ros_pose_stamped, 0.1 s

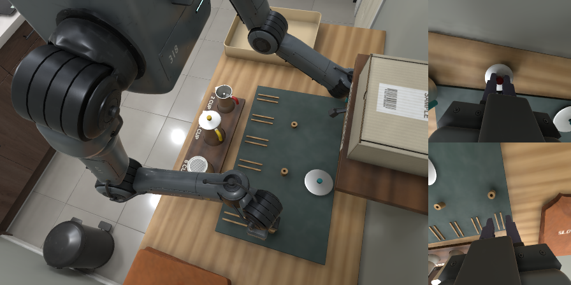R 312 -243 168, 0 0 -100, 0 -100 0, 27. L 558 215 41, 20 0 -98, 0 -100 0, 16. Base. Camera 325 -371 970, -26 38 -89, 93 33 -13
right_pose: {position: {x: 0.3117, y: -0.2428, z: 0.1676}, orientation: {x: -1.000, y: -0.002, z: 0.000, w: 0.002}}
right_gripper: {position: 0.0272}
left_pose: {position: {x: 0.5578, y: 0.2153, z: 0.0405}, orientation: {x: 0.995, y: 0.001, z: 0.100, w: 0.000}}
left_gripper: {position: 0.0165}
base: {forward: 0.0000, left: 0.0000, turn_left: 0.000}

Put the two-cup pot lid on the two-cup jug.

right_pose: {position: {x: 0.3109, y: -0.2427, z: 0.1673}, orientation: {x: -1.000, y: -0.002, z: 0.000, w: 0.002}}
left_pose: {position: {x: 0.5249, y: 0.2155, z: 0.0671}, orientation: {x: 0.995, y: -0.003, z: 0.101, w: 0.001}}
left_gripper: {position: 0.0104}
base: {forward: 0.0000, left: 0.0002, turn_left: 0.000}
